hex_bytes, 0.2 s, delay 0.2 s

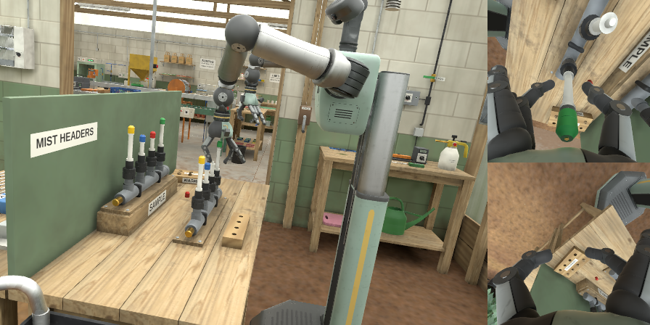R 38 200 1799, 0 100 0, 69 0 -72, 47, tips 0 -33 129, 23 103 129, 0 31 130, -23 103 129. L -63 298 1305, 1 100 0, -97 1 -25, 43, tips 0 31 144, 23 -94 136, 0 -30 146, -23 -92 137. Base. Camera 483, 3 22 97, 99 -12 0

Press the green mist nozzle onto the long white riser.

8048057FD800800800A0B8008008008008008008008008008008008008007FD8618008008009768008008008008008008008008008007F07F7800800800
